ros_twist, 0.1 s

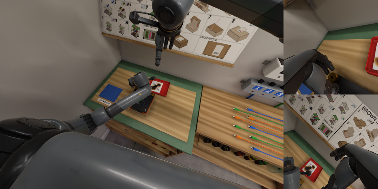R 503 49 454, 0 0 -100, 100 0 0, 96, tips 17 -13 122, 29 106 123, 6 107 125, -18 107 121. L 562 188 104, 0 -2 -100, -68 -73 2, 35, tips 17 -21 123, 26 -72 125, 6 -73 125, -13 -40 66. Base. Head 16 56. Camera 118 20 711, 54 15 -83, 28 -96 0

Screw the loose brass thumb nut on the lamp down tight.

right_twist: {linear: {x: 0.000, y: 0.000, z: 0.000}, angular: {x: 0.00, y: 0.00, z: 0.00}}
right_gripper: {position: 0.096}
right_thumb: {thumb_x: 0.000, thumb_y: 0.000, thumb_z: 0.000}
right_index: {index_x: 0.000, index_y: 0.000, index_z: 0.000}
right_middle: {middle_x: 0.000, middle_y: 0.000, middle_z: 0.000}
right_ring: {ring_x: 0.000, ring_y: 0.000, ring_z: 0.000}
left_twist: {linear: {x: 0.018, y: 0.005, z: -0.005}, angular: {x: -0.02, y: -0.07, z: 1.59}}
left_gripper: {position: 0.035}
left_thumb: {thumb_x: 0.000, thumb_y: 0.000, thumb_z: 0.000}
left_index: {index_x: 0.000, index_y: 0.000, index_z: 0.000}
left_middle: {middle_x: 0.000, middle_y: 0.000, middle_z: 0.000}
left_ring: {ring_x: 0.000, ring_y: 0.000, ring_z: 0.000}
cmd_vel: {linear: {x: 0.000, y: 0.000}, angular: {z: 0.00}}
head: {pan: 0.00, tilt: 0.00}
